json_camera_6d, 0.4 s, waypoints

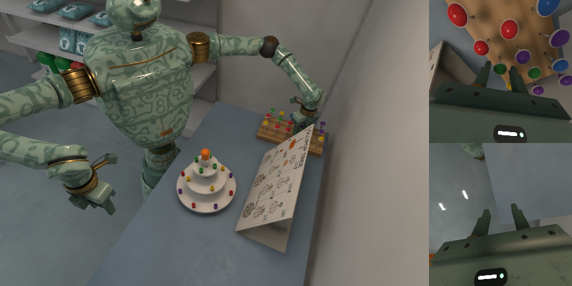R -312 178 657, 0 66 75, 93 27 -24, 45. L 405 -54 1122, -2 68 73, 93 -26 27, 41. Base. Camera 892, 1 -67 -74
{"right": {"position": [-0.312, 0.178, 0.657], "rotation": [0.364, -0.702, 0.611, 0.931, 0.274, -0.240], "gripper": 0.045}, "left": {"position": [0.405, -0.054, 1.122], "rotation": [-0.376, -0.685, 0.624, 0.926, -0.261, 0.272], "gripper": 0.041}, "base": [0.000, 0.000, 0.000]}

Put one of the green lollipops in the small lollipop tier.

{"right": {"position": [-0.312, 0.178, 0.657], "rotation": [0.364, -0.702, 0.612, 0.931, 0.274, -0.240], "gripper": 0.045}, "left": {"position": [0.404, -0.052, 1.124], "rotation": [-0.376, -0.683, 0.626, 0.926, -0.262, 0.270], "gripper": 0.023}, "base": [0.000, 0.000, 0.000]}
